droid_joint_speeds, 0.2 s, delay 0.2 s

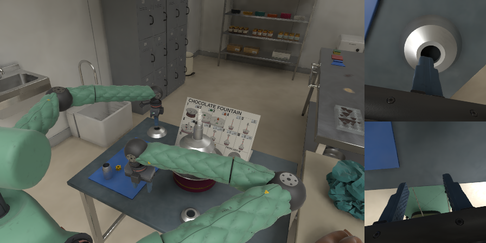R joints 95 38 -90 139 -91 89 -88, 491 -50 126, 9 1 -100, 15 -99 0, 54. L joints 98 28 -108 66 103 -80 -35, 993 206 72, -1 -1 -100, 94 34 -1, 0. Torso joints 476. Base. Camera -51 -490 885, 76 37 -54, 46 -89 3

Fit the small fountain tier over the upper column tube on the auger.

[-0.03, -0.40, -0.04, -0.03, -0.08, -0.02, 0.32, 0.51, 0.00, 0.00, 0.01, 0.00, 0.00, -0.01, -0.02, 1.00, -0.024, 0.000, 0.000, 0.00]
